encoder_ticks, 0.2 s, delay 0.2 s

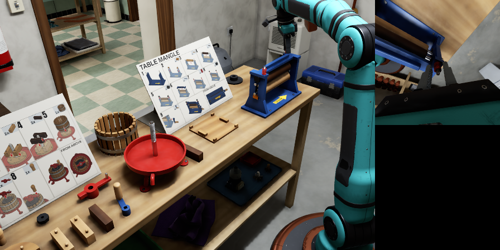R joints 34 10 84 -10 88 101, 610 -421 206, -12 -12 -98, 71 -70 0, 27. Base. Camera -119 894 765, 61 -57 -55, -70 -71 -4
2438,2159,3002,1935,3051,3195,27,0,0,2048

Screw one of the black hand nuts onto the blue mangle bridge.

2424,2178,2945,2003,3076,3193,48,0,0,2048
